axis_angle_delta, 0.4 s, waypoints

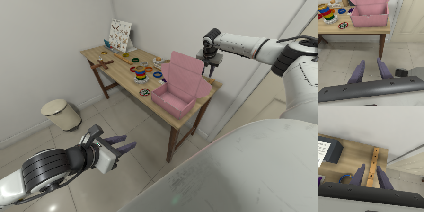R 521 -653 115, 14 -45 -88, -95 -31 0, 44. L 377 -34 49, 29 -60 -74, -90 -43 0, 46. Base. Head -32 47. Camera 138 -42 486, 58 -36 -73, -52 -85 0

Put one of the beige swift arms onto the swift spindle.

right position: -0.7 -3.5 -9.5; rotation: 0.06 0.02 -1.00 4.7
left position: 0.0 0.0 0.0; rotation: -0.94 0.10 0.32 0.1
base: 0.0 0.0 0.0
head: 0.1 0.0
